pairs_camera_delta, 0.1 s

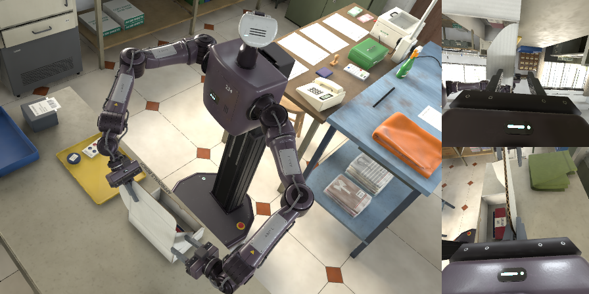R -291 176 1328, 41 88 24, -68 47 -56, 3. L -132 325 1266, -76 -38 52, -64 49 -58, 53. Base. Camera 1364, 18 -64 -74

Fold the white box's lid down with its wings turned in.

R: position x=+0 y=+1 z=-1 rotation rx=-0.4 ry=+0.8 rz=+0.9 grip=-3 | L: position x=-13 y=-14 z=+10 rotation rx=+1.4 ry=+0.7 rz=+3.8 grip=-4 | base forward=+0 left=+0 turn_left=+0.0
